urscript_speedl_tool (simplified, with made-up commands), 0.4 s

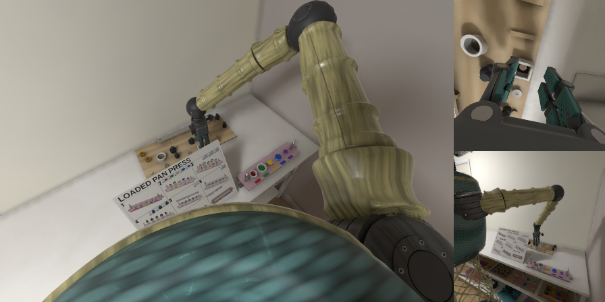R -127 768 612, 1 100 0, 46 0 -89, 45. Base. Head -20 54. Camera 852, 0 81 58, 100 0 0

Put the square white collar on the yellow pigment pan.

speedl(in_tool([-0.024, -0.024, 0.031, -0.01, -0.01, 0.01]), a=5)
rq_move(152)
set_base([0.000, 0.000, 0.000])
set_head([0.00, 0.00])
